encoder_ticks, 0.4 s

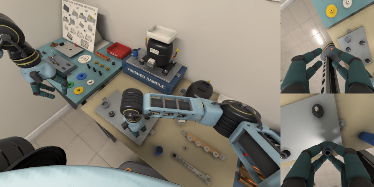R joints 65 3 -88 106 -114 98 48, 293 80 870, 0 -1 -100, -60 -80 1, 0, tips 19 -4 131, 19 8 131, -19 7 132, -19 -6 132. L joints 124 101 -104 130 -82 109 -21, 314 389 1035, 0 0 -100, 62 -78 0, 23, tips 19 20 131, 19 -20 131, -19 -20 131, -19 20 131. Torso joints 688. Base. Camera 124 19 1379, 58 13 -80, 22 -97 0
2791,2082,1052,3250,753,3162,2591,0,19,-4,131,19,8,131,-19,7,132,-19,-6,132,3459,3199,860,3527,1109,3286,1813,23,19,20,131,19,-20,131,-19,-20,131,-19,20,131,688,0,0,2048

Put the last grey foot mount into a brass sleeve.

2786,2084,1045,3246,745,3152,2587,0,19,0,130,19,1,128,-19,-2,128,-19,3,128,3459,3200,860,3527,1109,3285,1812,23,19,21,131,19,-20,131,-19,-21,131,-19,20,131,688,0,0,2048
